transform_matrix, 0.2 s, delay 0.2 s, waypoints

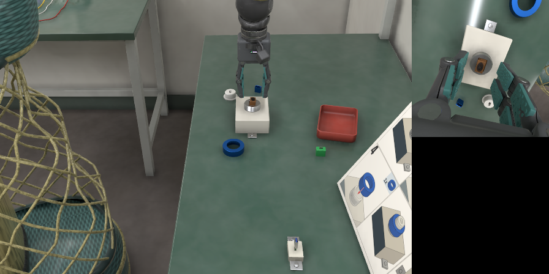R 676 -315 109, 0 -1 -100, -92 40 -1, 49. Base. Camera 220 -1298 764, 25 76 -60, 94 -34 -4
matrix: -0.402 -0.916 0.002 0.676 -0.916 0.402 -0.009 -0.315 0.007 -0.005 -1.000 0.109; gripper: 0.049
base: 0.000 0.000 0.000

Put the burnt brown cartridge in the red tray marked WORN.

matrix: -0.389 -0.921 0.001 0.677 -0.921 0.389 -0.013 -0.316 0.012 -0.006 -1.000 0.083; gripper: 0.030
